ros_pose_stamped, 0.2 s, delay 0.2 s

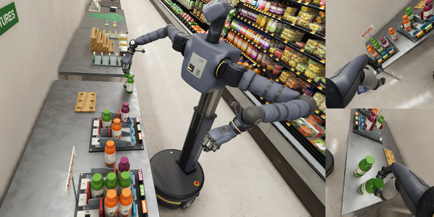R 258 -593 153, 1 0 -100, 83 56 0, 31, tips 15 22 124, 25 68 126, 6 68 126, -10 40 59, -21 40 54. L 367 434 318, -1 0 -100, -91 41 1, 18, tips 15 -30 124, 24 -64 125, 6 -63 125, -10 -41 66, -21 -39 59. Base. Camera 944 759 921, -52 -62 -59, -82 54 16
right_pose: {position: {x: 0.2576, y: -0.5927, z: 0.1532}, orientation: {x: 0.467, y: 0.884, z: 0.000, w: 0.003}}
right_gripper: {position: 0.0311}
right_thumb: {thumb_x: 0.0148, thumb_y: 0.0223, thumb_z: 0.1241}
right_index: {index_x: 0.0247, index_y: 0.0685, index_z: 0.1255}
right_middle: {middle_x: 0.0063, middle_y: 0.0684, middle_z: 0.1255}
right_ring: {ring_x: -0.0095, ring_y: 0.0402, ring_z: 0.0593}
right_little: {little_x: -0.0210, little_y: 0.0398, little_z: 0.0536}
left_pose: {position: {x: 0.3672, y: 0.4341, z: 0.3181}, orientation: {x: 0.542, y: -0.841, z: -0.004, w: 0.005}}
left_gripper: {position: 0.0181}
left_thumb: {thumb_x: 0.0150, thumb_y: -0.0303, thumb_z: 0.1241}
left_index: {index_x: 0.0238, index_y: -0.0637, index_z: 0.1251}
left_middle: {middle_x: 0.0064, middle_y: -0.0632, middle_z: 0.1250}
left_ring: {ring_x: -0.0097, ring_y: -0.0406, ring_z: 0.0664}
left_little: {little_x: -0.0210, little_y: -0.0394, little_z: 0.0592}
base: {forward: 0.0000, left: 0.0000, turn_left: 0.000}

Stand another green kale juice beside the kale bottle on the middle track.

right_pose: {position: {x: 0.2572, y: -0.5926, z: 0.1667}, orientation: {x: 0.466, y: 0.885, z: 0.000, w: 0.002}}
right_gripper: {position: 0.0159}
right_thumb: {thumb_x: 0.0187, thumb_y: 0.0540, thumb_z: 0.1141}
right_index: {index_x: 0.0221, index_y: 0.0526, index_z: 0.1211}
right_middle: {middle_x: 0.0059, middle_y: 0.0534, middle_z: 0.1200}
right_ring: {ring_x: -0.0105, ring_y: 0.0419, ring_z: 0.0559}
right_little: {little_x: -0.0208, little_y: 0.0404, little_z: 0.0520}
left_pose: {position: {x: 0.3675, y: 0.4336, z: 0.3182}, orientation: {x: 0.542, y: -0.841, z: -0.005, w: 0.005}}
left_gripper: {position: 0.0183}
left_thumb: {thumb_x: 0.0150, thumb_y: -0.0297, thumb_z: 0.1242}
left_index: {index_x: 0.0238, index_y: -0.0642, index_z: 0.1248}
left_middle: {middle_x: 0.0064, middle_y: -0.0634, middle_z: 0.1249}
left_ring: {ring_x: -0.0097, ring_y: -0.0406, ring_z: 0.0659}
left_little: {little_x: -0.0209, little_y: -0.0395, little_z: 0.0589}
